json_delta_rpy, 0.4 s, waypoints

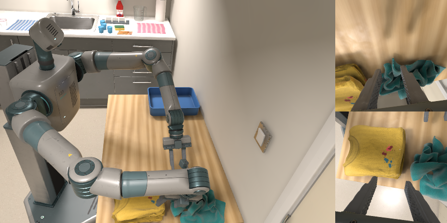R 691 -371 940, -32 21 -92, 93 27 -26, 61. L 715 -146 870, 22 -46 -86, 95 30 8, 42. Base. Camera 704 -914 1798, -7 79 -61, 98 16 8

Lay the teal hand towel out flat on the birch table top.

{"right": {"position": {"x": -0.3, "y": -0.4, "z": 0.1}, "rotation": {"roll": -0.1, "pitch": 0.1, "yaw": 0.0}}, "left": {"position": {"x": 7.3, "y": -8.3, "z": -28.4}, "rotation": {"roll": -1.7, "pitch": -3.4, "yaw": 0.7}, "grip": 0.31}}
